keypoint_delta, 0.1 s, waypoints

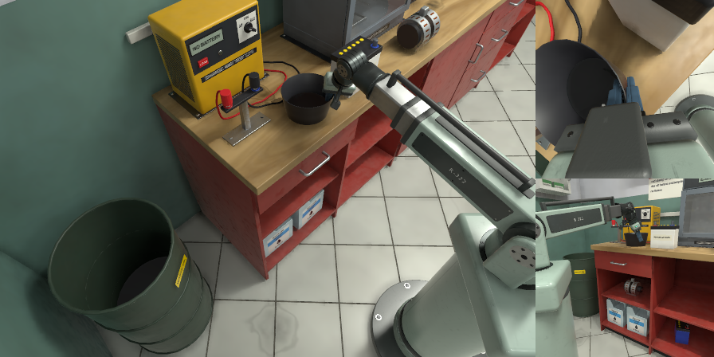R 167 770 906, -14 89 44, 98 18 -6, 10. Camera 1682, -5 80 59, 100 6 0

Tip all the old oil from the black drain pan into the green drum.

R500499500510502499490498501
